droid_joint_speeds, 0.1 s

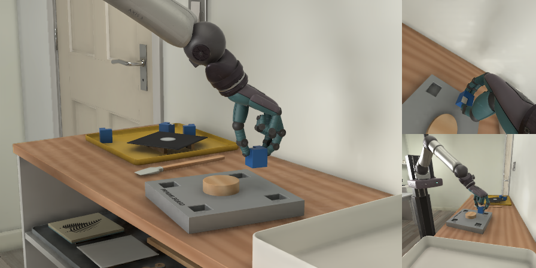R joints 7 64 7 60 19 22 -38, 769 16 109, 0 0 -100, 95 30 0, 26, tips 15 27 124, 23 68 125, 6 69 125, -10 43 56, -22 41 51. Torso joints 793. Base. Camera 562 -1214 419, 8 97 -22, 100 -8 0

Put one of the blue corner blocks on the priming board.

[0.19, 0.38, 0.10, -0.51, -0.03, 0.21, -0.21, 0.88, 0.000, 0.000, 0.000, 0.000, 0.000, 0.000, 0.000, 0.000, 0.000, 0.000, 0.000, 0.000, 0.000, 0.000, 0.000, 0.000, 0.000, 0.000, 0.00]
